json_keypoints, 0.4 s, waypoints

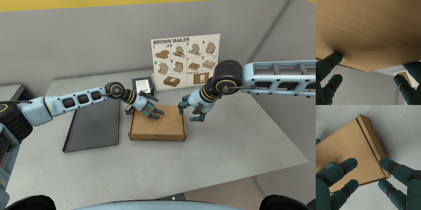R 414 -127 1016, 17 23 -96, -46 -84 -28, 30, tips 18 -23 131, 19 23 131, -19 23 131, -19 -23 131. L 489 6 942, 8 -75 -65, 94 27 -20, 77, tips 19 49 131, 19 -45 131, -19 -48 131, -19 48 131. Base. Head 0 52. Camera 129 0 1434, 61 0 -79, 0 -100 0
{"right": {"points": [394.2, -154.2, 1131.4, 425.6, -106.0, 1023.2, 402.7, -147.6, 1009.3], "thumb": [18.3, -22.8, 131.2], "index": [18.6, 22.9, 130.8], "middle": [-18.6, 23.1, 131.1], "ring": [-18.6, -23.3, 131.0]}, "left": {"points": [479.8, 96.8, 1020.2, 534.7, 19.4, 932.1, 443.0, -6.6, 951.5], "thumb": [19.0, 48.8, 131.2], "index": [18.6, -44.7, 131.4], "middle": [-18.6, -48.2, 131.0], "ring": [-18.6, 48.3, 131.3]}, "base": [0.0, 0.0, 0.000], "head": [-0.001, 0.909]}

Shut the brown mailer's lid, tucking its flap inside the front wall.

{"right": {"points": [438.1, -187.3, 1133.5, 447.2, -139.5, 1021.1, 439.8, -187.4, 1011.0], "index": [18.6, 22.3, 131.0], "middle": [-18.6, 23.2, 131.1], "ring": [-18.6, -22.7, 131.1]}, "left": {"points": [464.5, 97.1, 1018.2, 519.9, 19.9, 929.5, 425.3, -6.5, 950.0], "thumb": [18.0, 47.8, 131.2], "index": [18.6, -48.4, 131.4], "middle": [-18.6, -48.4, 131.2], "ring": [-18.6, 48.7, 130.9]}, "base": [-0.2, -0.2, 0.000]}
